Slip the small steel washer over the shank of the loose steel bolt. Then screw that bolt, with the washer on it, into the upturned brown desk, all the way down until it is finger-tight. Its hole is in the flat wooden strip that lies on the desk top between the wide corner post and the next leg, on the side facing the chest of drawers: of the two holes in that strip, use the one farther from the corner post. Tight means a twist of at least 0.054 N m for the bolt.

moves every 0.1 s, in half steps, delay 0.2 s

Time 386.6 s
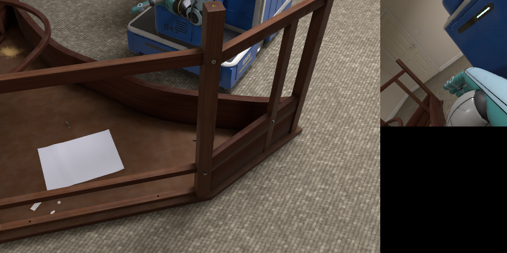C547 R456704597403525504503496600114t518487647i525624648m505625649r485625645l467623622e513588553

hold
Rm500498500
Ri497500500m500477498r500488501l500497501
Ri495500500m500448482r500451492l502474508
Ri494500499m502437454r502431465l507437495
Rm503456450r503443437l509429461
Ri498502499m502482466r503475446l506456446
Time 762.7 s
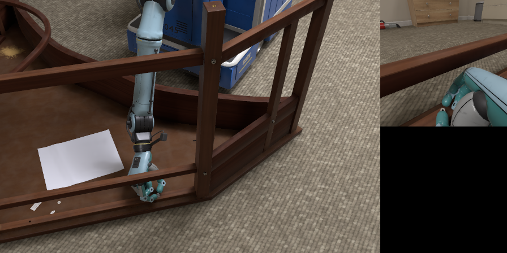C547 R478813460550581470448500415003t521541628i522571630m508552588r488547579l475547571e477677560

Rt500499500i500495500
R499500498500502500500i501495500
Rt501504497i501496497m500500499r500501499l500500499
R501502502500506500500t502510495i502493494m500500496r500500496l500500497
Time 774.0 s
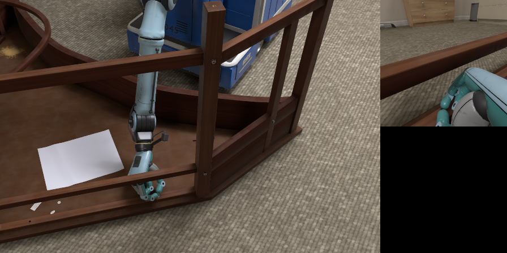C547 R478814460548581467442500418000t521544628i524566630m508552585r488548576l475547568e478677561

R506498501500552500500i496488492m500500496r500500497l500501497
R504500499500554500500t504512494m500500496r500501497l500500497
R504500499501558502500t504512495m500500496r500501497l500500497
R504500499501562502500
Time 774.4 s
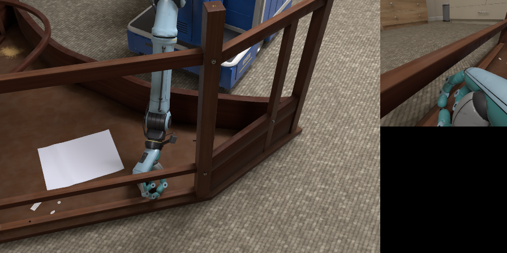C547 R478813460536581454421501439000t519545627i529564630m508552580r488548572l475548564e487676563

R504498499501566502500t505512495m500501497r500501497l500501498
R504500499500570503500
R504500499501572502500
R505500496501570502500t506512495i495488491m500501499r499502499l500501499
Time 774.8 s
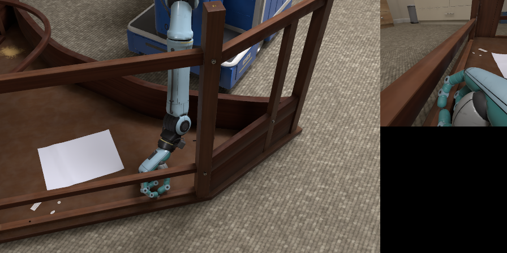C547 R478813460518581444405501470000t519545627i530564630m508552576r489549568l474549561e497674557

R503500498501560502500
R502500499501540502500
Rt507513495i496487490r500501499
hold
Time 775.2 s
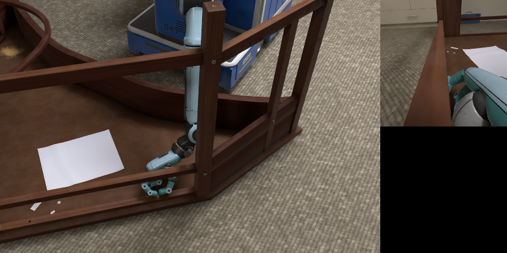C547 R478813460495581442400500508000t519545627i529564630m508554574r488551567l474550560e507677554

hold
Rt501515491i500491494
Rt500515492i500494498
Rt499512494i499497499m500499502r500499502l501499502
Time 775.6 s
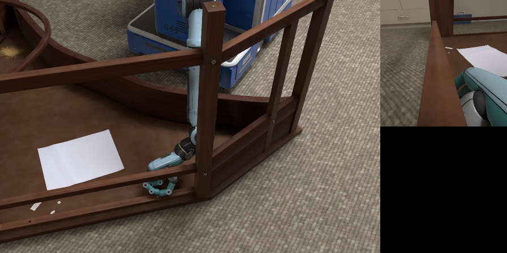C547 R478814461492581443401500513000t523545628i525558625m508554574r488552566l474550560e509680554

Rt499504497i497504501m500498508r500498505l501499504
R496500501500498500500t499497500i497511503m499500509r500499507l501497508
R496500501500496500500t500496500i498512503m499500511r500498509l500498505
R494500499500478500500t500496500
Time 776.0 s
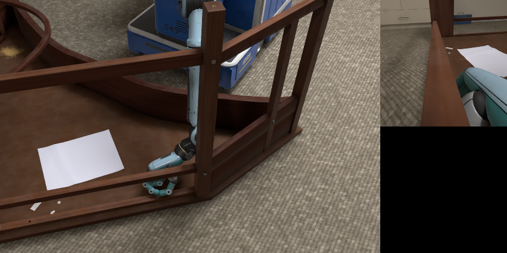C547 R478813460492581442401500513000t521545628i523561627m508552580r488550570l475548563e509680554

R495500497500454500500r500498504l500500502
R493500498499434498500e443468515
R494500499500428497500r500500501l501500502e436478528
R496500501500432497500l501500502
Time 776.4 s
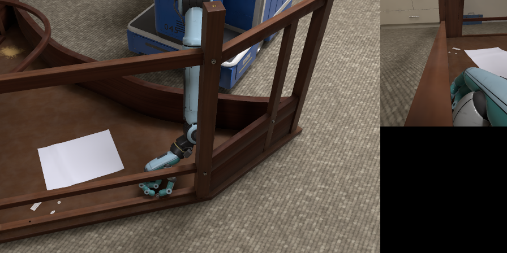C547 R477813460501581442400499497003t521541628i522571630m507552588r488548578l474547568e507678554

R497498500500438500500
R496500501500442500500
R496500498499442498500
R494500499499444498500e443518538
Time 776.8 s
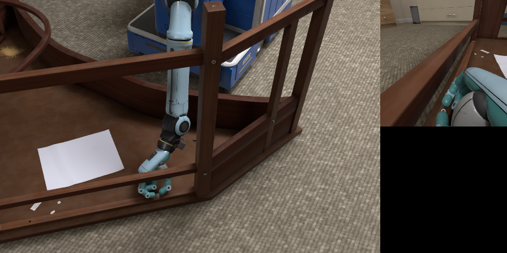C547 R478813460523582447408500460004t521540628i522571630m507552588r488548579l475547570e496675559

R494500499499446498500e443510515
R496498498500448500500e442498488
R496498495500448497500e442494475
R498500497500448497500e442496475
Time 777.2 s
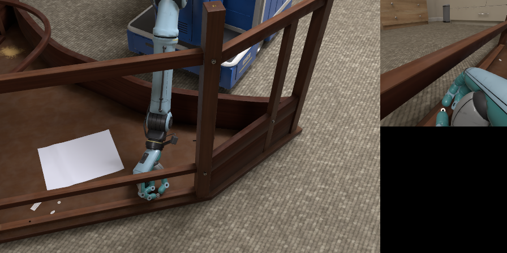C547 R478814460538582457426499433004t521540628i522571630m507552588r488548579l475547571e487677564

R497500500500460497500
hold
hold
hold
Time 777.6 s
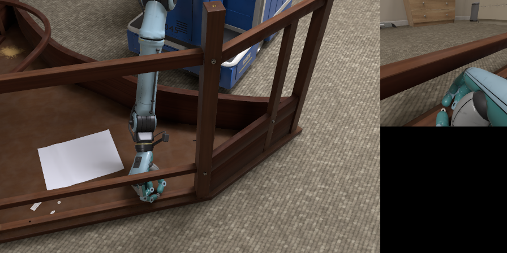C547 R478814460549582469446500416004t521540628i522571630m507552588r488548579l475547571e479677561

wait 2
Rt500501500i500499500
Rt500505500i500496500
R500500500500502500500i500495500
Rt500504500i501495500
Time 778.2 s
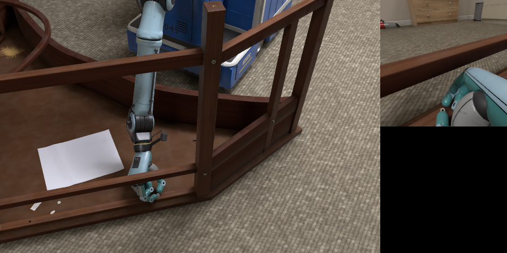C547 R478814460550581470448500415003t521540628i522571630m507552588r488548579l475547571e477677560

Rt500499500i501495500
Ri501495500
R500500500500502500500t500503498i500498498r500500499
R501500502500504500500t501508496i501494495m500500497r500500497l500500498
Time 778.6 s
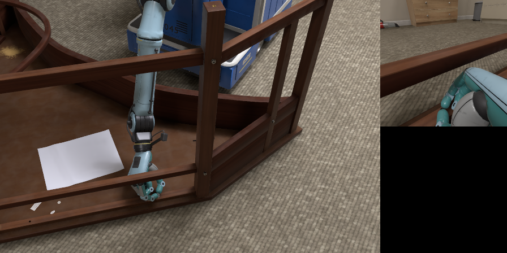C547 R478814460549581469447500415000t521544629i522566630m507552588r488548579l475547571e477677560

R501500502500520500500t502513493i502490492m500500496r500500496l500500497
R501498502500536500500i502488492l501500497
R504498502500548500500t501513493m500500496r500500496l501501497
R504498502500552500500i503487493m500500496l501501497e557492503
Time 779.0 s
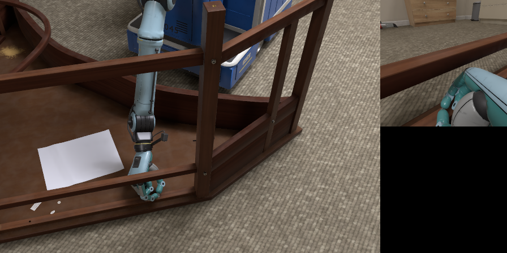C547 R478814460549581468444500417000t521544628i523566630m507552586r488548576l475547569e478677561

R504500502501554502500m500500496r500500497l500501497e555488489
R504498502501556502500m500500496r500501497l500500497
R504500502501560502500
R502498499500562503500t502513494i497496498m501500497r500501497l500501497
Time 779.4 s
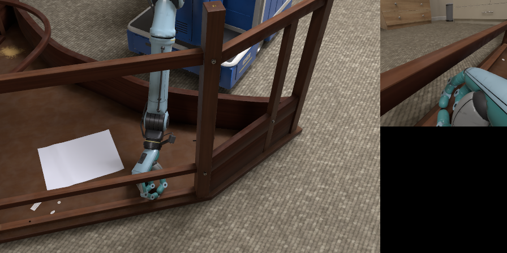C547 R478813460538581455423501436000t520544628i528564630m507552581r489548572l475548565e487675562

R502498499501566502500m501501497r499501497
R502498499501570502500i499494497m500501497
R503502500501574502500t505514494r499501498l500501499
R503502500501572502500t505515493i502492495r500502499
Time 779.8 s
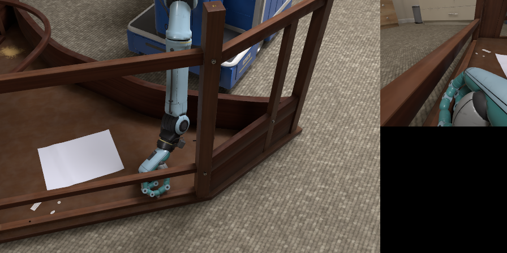C547 R479813460520581445406500466000t518546627i523559627m508553577r488549568l474549561e497674557

R503502500503560500500
Ri502492495
hold
R496502501500504500500
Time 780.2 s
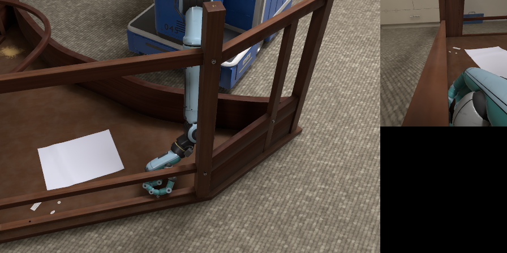C547 R478813460497581442400500506000t518546627i523559628m508553575r488551567l474550560e508677553

R496502501500502500500
Ri502491494
Rt505515493
hold
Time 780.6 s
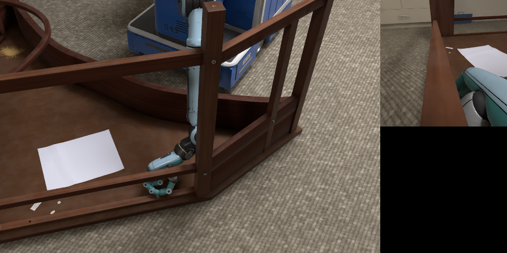C547 R478813460493581442401500513000t518546627i523559628m508553575r488551567l474550560e509679554

Rt504511495i501495496m500500502r500500502l501499502
Rt503502498i499504499m500497505r500499504l501499504
R494504499500498500500t503496500i499511501m500499511r500499507l501497508
R494502499500496500500t502494501i498511502m500500507r500499505l500498505
R493500498500476500500t502494501i499509503m500500504
